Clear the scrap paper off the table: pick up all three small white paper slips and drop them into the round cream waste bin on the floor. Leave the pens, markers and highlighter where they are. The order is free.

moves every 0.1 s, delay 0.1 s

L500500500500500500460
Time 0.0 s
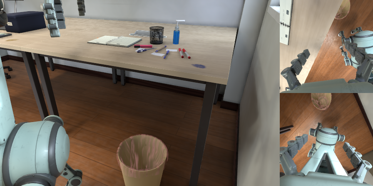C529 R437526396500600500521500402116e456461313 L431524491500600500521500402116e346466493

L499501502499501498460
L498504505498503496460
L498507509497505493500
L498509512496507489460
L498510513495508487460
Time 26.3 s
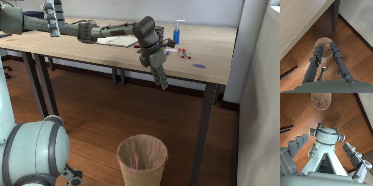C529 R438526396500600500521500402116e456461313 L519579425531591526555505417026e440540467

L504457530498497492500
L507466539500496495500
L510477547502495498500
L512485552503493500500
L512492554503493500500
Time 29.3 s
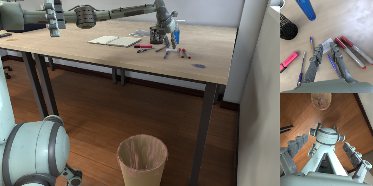C529 R438526396500600500521500402116e456461313 L541568517532583547582501443026e437526477

L503508504
L501506503
hold
hold
L500504501500500500490
L500505500500500500490
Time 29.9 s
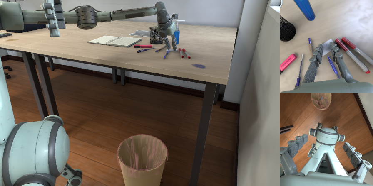C529 R437526396500600500521500402116e456461313 L542570518532582547582500443026e438527475

L500505500500500500490
hold
L499505501499500501490
L499504500499500501492
L500504500499500501492
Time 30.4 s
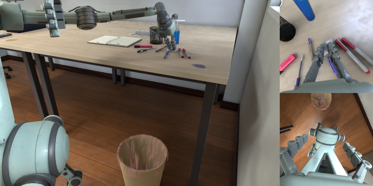C529 R437526396500600500521500402116e456461313 L542570518533582547582500443016e438527475

L500504500500500501492
hold
L499504500500500500494
hold
hold
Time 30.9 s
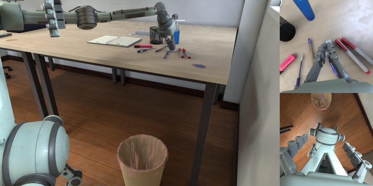C529 R437526396500600500521500402116e456461313 L542571518533582547582500443007e438527475

hold
L500504500499499501490
hold
hold
hold
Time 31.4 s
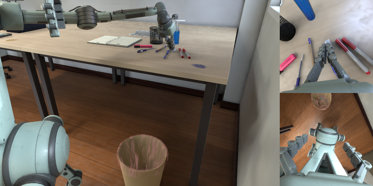C529 R437526396500600500521500402116e456461313 L542571518532582547583500444001e439527474

hold
L499499498
L497495496
L495487494e492496510
L493481491e492494512
L491476488e491493512
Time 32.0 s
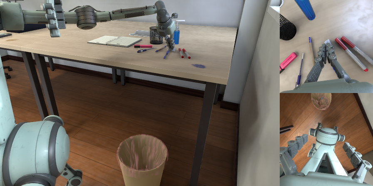C529 R438527396500600500521500402116e456461313 L541568517532582547582500443001e437526477

L491475486
L492479489
L494485492
L497493496
hold
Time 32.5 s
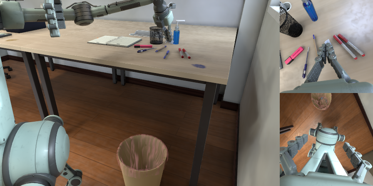C529 R438526396500600500521500402116e457461313 L536557511532582547582500443001e433523482

L500500500
hold
L500500498
L499501491499501500500
L498502482498502500500
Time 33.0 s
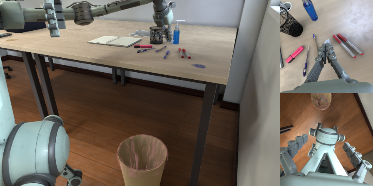C529 R438526396500600500521500402116e457461313 L536556510532583546582500443001e433523482

L495502469498504501500
L492502458497505501500
L490500450497506500500e494505506
L488499446497508500500
L486498445497509500500
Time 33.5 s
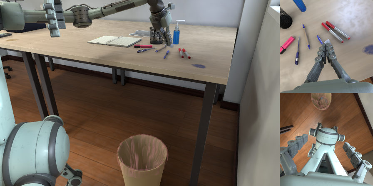C529 R438527396500600500521500402116e457461313 L532557489536584540577497436001e431526484

L485498446497509500500
L485498446498509499500
L485499445499509499500
L485501444500509500500e505505493
L486505445500509501500e508504490
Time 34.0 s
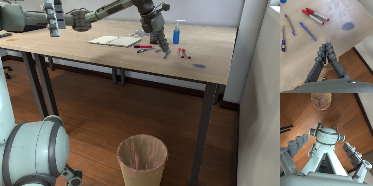C529 R438526396500600500521500402116e456461313 L524556459544584531565494424001e430531485

L488510446501508502500e511505486
L490516447502507503500e515507480
L494526452504505504500e517509475
L498536460505502506500
L502545471506500507500
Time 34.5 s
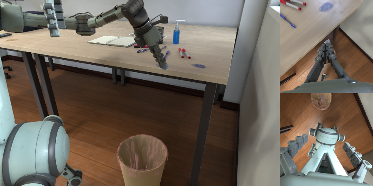C529 R437526396500600500521500402116e456461313 L519565431543585530555501417001e437534476

L502551480507499508500
L501553488507498507500
L500554494506498506500e505517479
L497555499505498506500e502517483
L495555502505498505500e499520485
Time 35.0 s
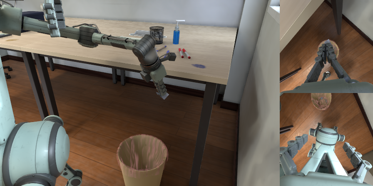C529 R438527396500600500521500402116e456461313 L520594423530586542557520420001e443543460

L493555504504498504500e496522487
L491554506504498503500e494522490
L489554508503498503500e493522491
L488554509503499503500e491522493
L486552510502499502500e490521494
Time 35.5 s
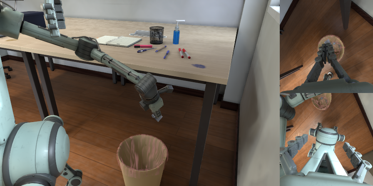C529 R438526396500600500521500402116e456461313 L515624426521584550558530425001e441555453

L484552510502499501500e489521495
L483552510502500501500
L482551511501500501500
L482550511
L481549511501500500500
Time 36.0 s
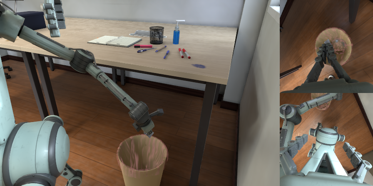C529 R438526396500600500521500402116e456461313 L506653432518583553559534427001e435567449

L482543510
L484536509e491512496
L488526507
L492518504
L496509502
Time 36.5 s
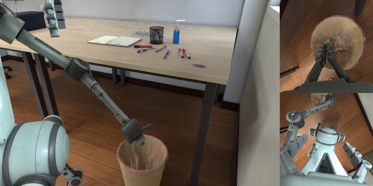C529 R438526396500600500521500402116e456461313 L498672437518582554558535427001e429575446

hold
hold
L500498500500500500540
L500497500500500500540
L500497500500500500540
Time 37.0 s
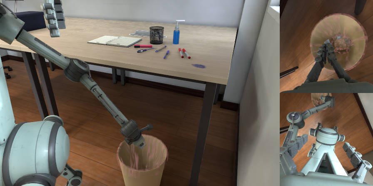C529 R438526396500600500521500402116e456461313 L497673437518582554558535427002e428576446

L500497500500499500540
L500496500500499500540
L501495500500500500540
L504491498500500500540
L508485496500500500540
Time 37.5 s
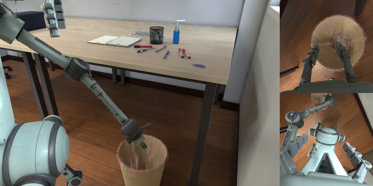C529 R438526396500600500521500402116e456461313 L497671437518582554559535427061e428576447

L513475493500500500540
L516466491499500500534
L517459489e513482505
L517457489e514480504
L516461491500501500500
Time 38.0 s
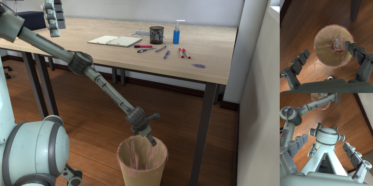C529 R438526396500600500521500402116e456461313 L505654433519583553559534427116e433570449

L513468493
L509477495499500500500
L505486496
L503493499
hold
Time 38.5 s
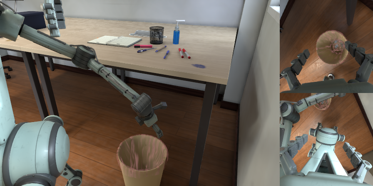C529 R438526396500600500521500402116e456461313 L510640429519583552558533426116e437563450

hold
hold
hold
hold
hold
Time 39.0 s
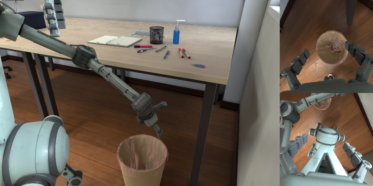C529 R438526396500600500521500402116e456461313 L510640430519583552558533426116e437563450

hold
hold
hold
hold
hold
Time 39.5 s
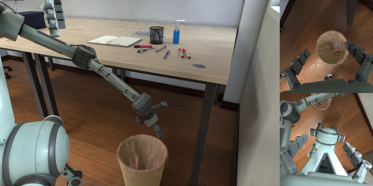C529 R438526396500600500521500402116e456461313 L510640430519583552558533426116e437563450

done
